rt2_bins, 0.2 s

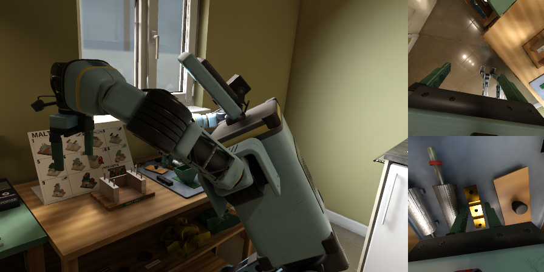R 531 -443 19, 1 0 -100, 41 91 0, 38. L 506 351 338, 0 0 -100, 0 -100 0, 110. Base. Camera 32 978 627, 20 -94 -28, -97 -23 7

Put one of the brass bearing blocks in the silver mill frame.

0 128 129 128 128 128 128 178 128 128 128 128 128 128 0 128 128 128
